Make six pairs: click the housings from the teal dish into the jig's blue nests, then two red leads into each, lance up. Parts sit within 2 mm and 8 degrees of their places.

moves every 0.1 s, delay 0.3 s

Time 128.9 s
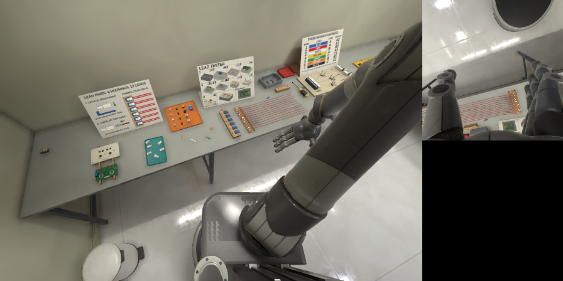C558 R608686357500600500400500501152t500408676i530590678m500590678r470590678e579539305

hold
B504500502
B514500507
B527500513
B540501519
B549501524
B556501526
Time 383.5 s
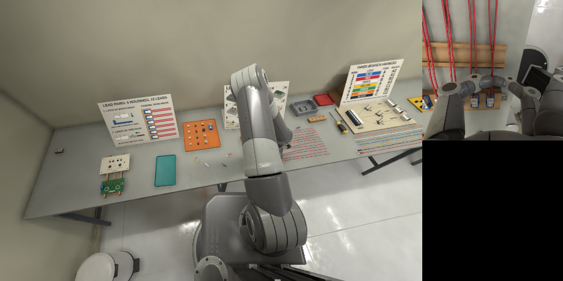C558 R588739357503600493518492402000t500489659i530625657m500508663r470625657e531588353

Rt500517488i500492506m500472478r500491508
Ri500492506r500492506
Ri500492506r500494504
Ri500492505r500495503
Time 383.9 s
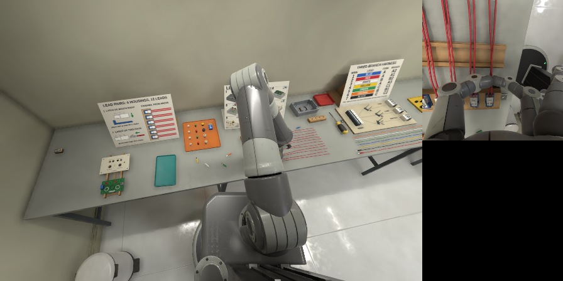C558 R588738357503600493518492402000t500490658i530620660m500507662r470618663e530588353

Ri500492505r500493504
Ri500492505r500492505
Ri500492505r500492505
R502500500i500492505r500493504
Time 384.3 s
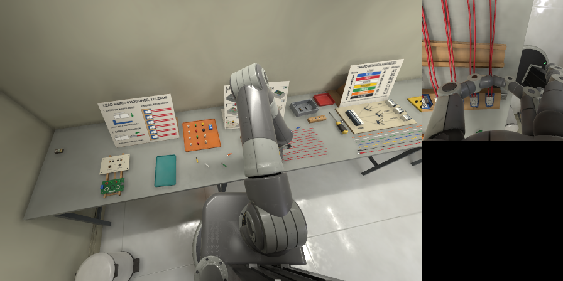C558 R588738357503600493518492402000t500490658i530610668m500507662r470610669e530588353

R505500501i500491504r500496502
R507500501i500493503
R506500501i500495502r500498501
Rr500498501
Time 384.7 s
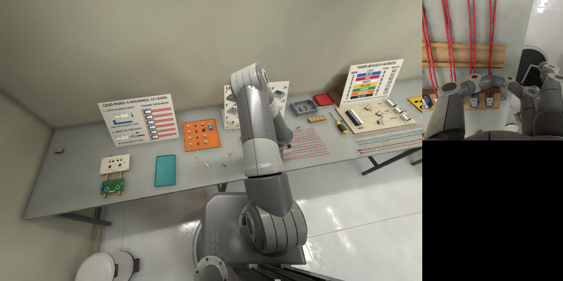C558 R588738357503600493518492402000t500490658i530601673m500507662r470601674e531588353

hold
R500500500
Rr500499500
hold
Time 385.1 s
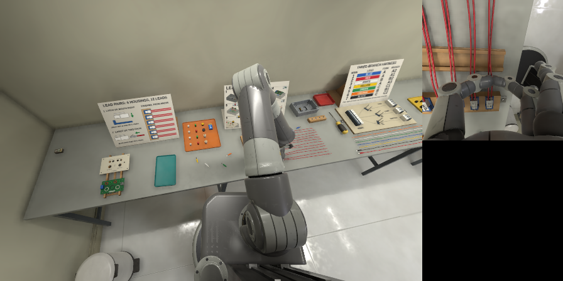C558 R590738357503600493518492402000t500490658i530595676m500507662r470599675e532588354

Rr500499500
Rr500498501
R498500500
R495500499
R493500499r500499500
R493500499e493500499
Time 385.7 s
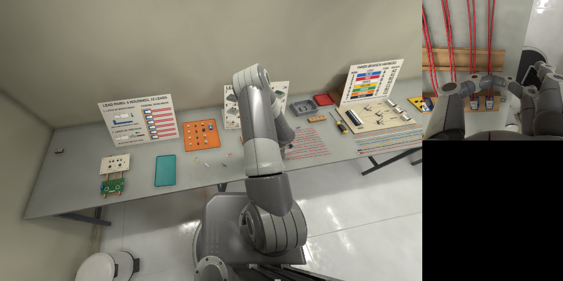C558 R590738357503600493518492402000t500490658i530595676m500507662r470596676e532588354

R495500499e493499499
R495500498e496498499
R494500499e497500500
R494500499
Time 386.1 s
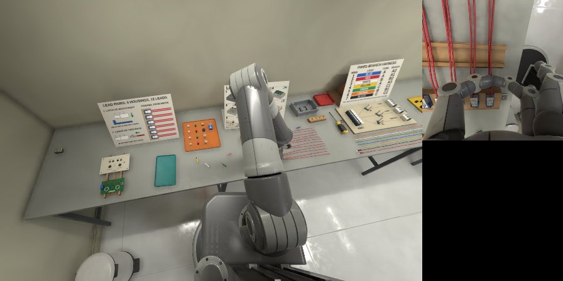C558 R588738357503600493518492402000t500490658i530595676m500507662r470594676e530588353

hold
hold
hold
R495500499
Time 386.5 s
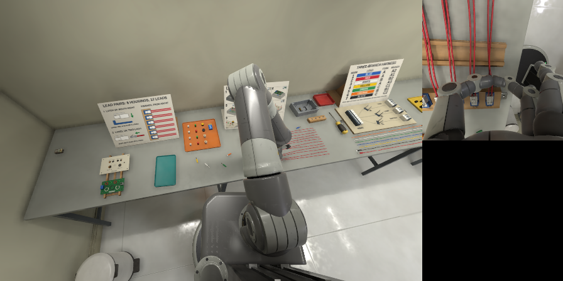C558 R587739357504600493518492402000t500490658i530595676m500507662r470594676e528588353

R494500499
hold
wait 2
R494499499
hold
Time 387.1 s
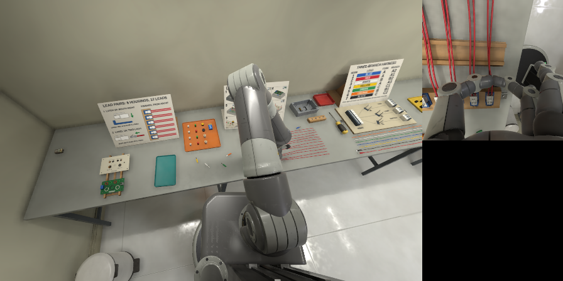C558 R586738357504600493518492402000t500490658i530595676m500507662r470594676e528588353

R495499499
hold
hold
hold
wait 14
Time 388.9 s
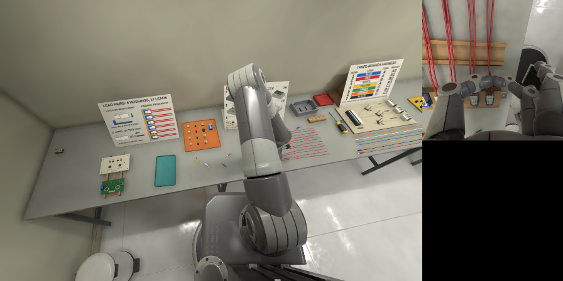C558 R586738357504600493518492402000t500490658i530595676m500507662r470594676e528588353

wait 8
R497500500m500473479
R498500500t500511493i500507497m500481485r500508496
R498500499t500501497i500517491m500496493r500520489
Rt500494500i500522487m500507498r500519489
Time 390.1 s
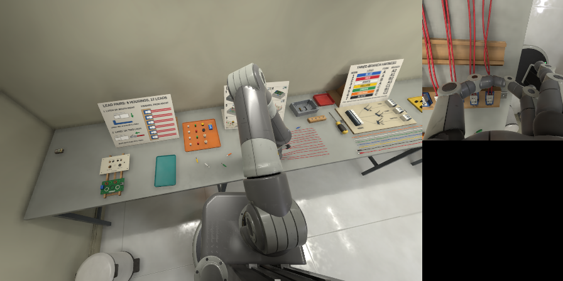C558 R586738357504600493518492402000t500490658i530595676m500506662r470594676e528588353

R498500500t500493501m500508499r500520487
Rt500494501i500515488r500514489
hold
Rm500501500
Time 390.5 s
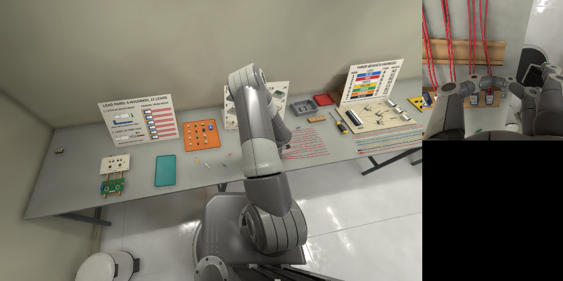C558 R586738356503600493518492402000t500489657i530610668m500509660r470610668e529588353

hold
Rr500503497
Rr500503497
Rr500503497
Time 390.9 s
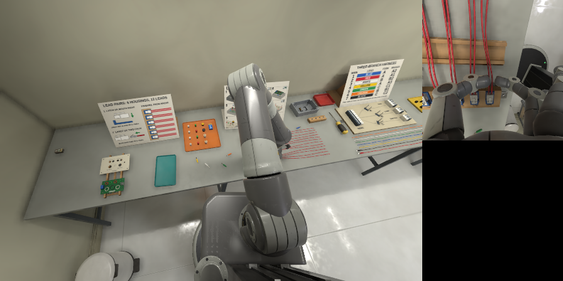C558 R586738357503600493518492402008t500483658i530624657m500515660r470620661e529588353

R500498500t500496500m500504500r500503497
R499487500t500487500m500513500r500503497
R497473501t500484502m500515500r500503497
R492464505501500500500m500512500
R486461510502500501500r500505496
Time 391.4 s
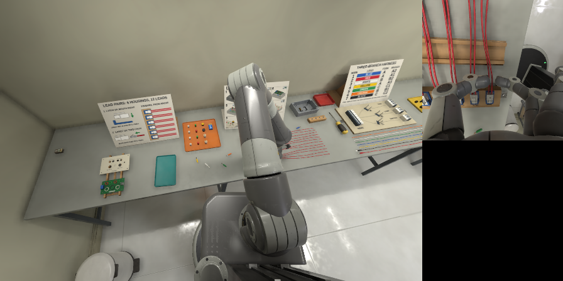C558 R586737357503600493518492402012t500482657i530625657m500516660r470617663e529588353

R478464514502500501500t500497500
R474468517502500501500t500499499r500505496
R472470519502500502500r500505496
R473472519502500502500r500504496
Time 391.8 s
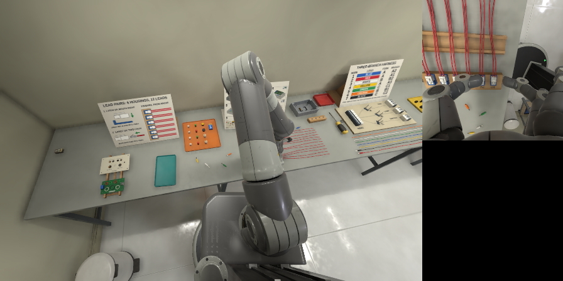C558 R582721360502600495518495402039t500468659i530625657m500530660r470617663e523575348

R478477515502500501500
R484484510r500504496
R491492505501500501500
hold
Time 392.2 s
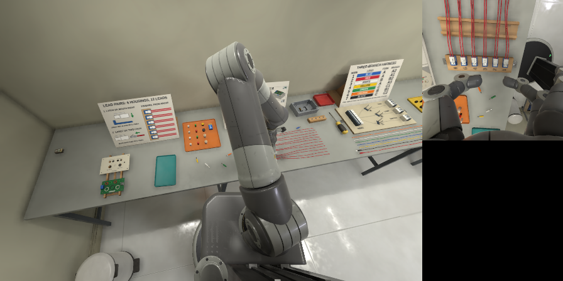C558 R570708368501600499518499402040t500467658i530625657m500530660r470621660e513565339

hold
hold
hold
R500500501
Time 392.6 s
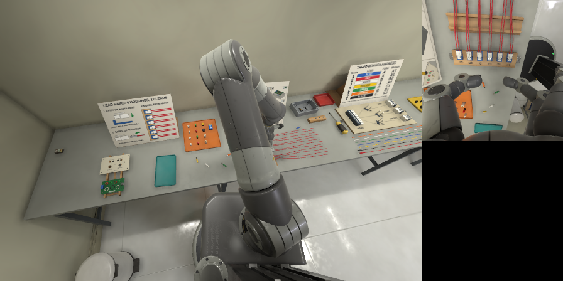C558 R566705370500600500518500402040t500467658i530625657m500530660r470621660e510562336

hold
hold
hold
hold
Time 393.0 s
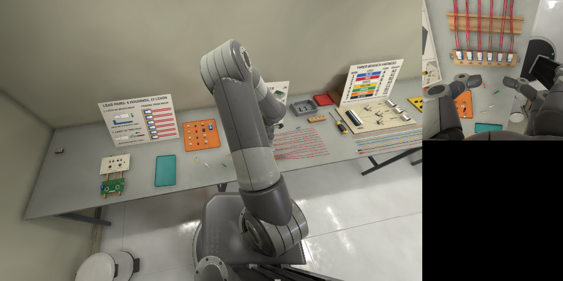C558 R566705370500600500518500402040t500467658i530625657m500530660r470621660e510562336

hold
hold
hold
hold
